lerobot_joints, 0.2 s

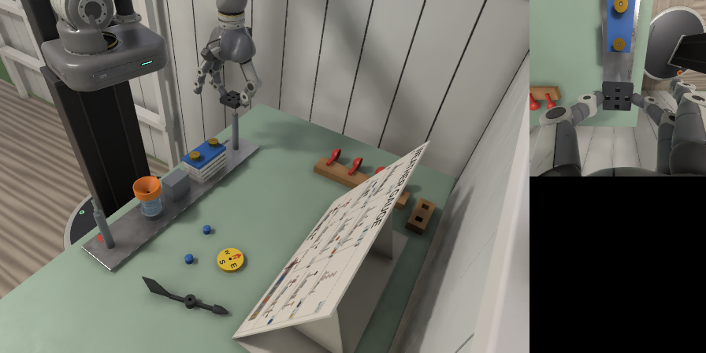R joints -91 30 -75 125 21 62 144, 430 190 187, 0 0 -100, -98 -21 0, 45, tips 0 -36 175, 30 95 176, 0 32 177, -30 95 177. Torso joints 759. Base. Camera 1083 -321 665, -53 51 -68, 67 74 4
{"j1.pos": -91.1, "j2.pos": 30.4, "j3.pos": -75.5, "j4.pos": 124.9, "j5.pos": 21.0, "j6.pos": 62.1, "j7.pos": 143.9, "grip.pos": 30, "thumb_x.pos": 0.0, "thumb_y.pos": -35.9, "thumb_z.pos": 175.0, "index_x.pos": 30.3, "index_y.pos": 95.3, "index_z.pos": 176.4, "middle_x.pos": 0.0, "middle_y.pos": 32.4, "middle_z.pos": 177.2, "ring_x.pos": -30.3, "ring_y.pos": 94.7, "ring_z.pos": 176.6, "t1.pos": 759.1, "forward.pos": 0.0, "left.pos": 0.0, "turn_left.pos": 0.0}

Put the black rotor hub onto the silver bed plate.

{"j1.pos": -90.0, "j2.pos": 30.7, "j3.pos": -74.4, "j4.pos": 124.7, "j5.pos": 21.5, "j6.pos": 62.3, "j7.pos": 143.4, "grip.pos": 20, "thumb_x.pos": 0.0, "thumb_y.pos": -8.9, "thumb_z.pos": 166.2, "index_x.pos": 30.3, "index_y.pos": 95.2, "index_z.pos": 176.4, "middle_x.pos": 0.0, "middle_y.pos": -6.1, "middle_z.pos": 162.1, "ring_x.pos": -30.3, "ring_y.pos": 94.3, "ring_z.pos": 176.8, "t1.pos": 759.1, "forward.pos": 0.1, "left.pos": 0.0, "turn_left.pos": 0.0}
